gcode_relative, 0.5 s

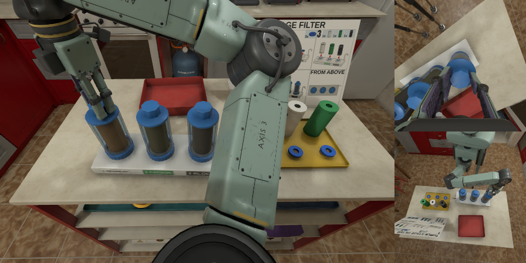R 497 309 207, 0 0 -100, 35 94 0, 40. Base. Head 13 48. Camera 233 17 472, 65 15 -74, 22 -98 0

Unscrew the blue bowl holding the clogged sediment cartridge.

G91 G1 X0.5 Y0.8 Z0.3 A0.0 B0.0 C59.5 S30.3
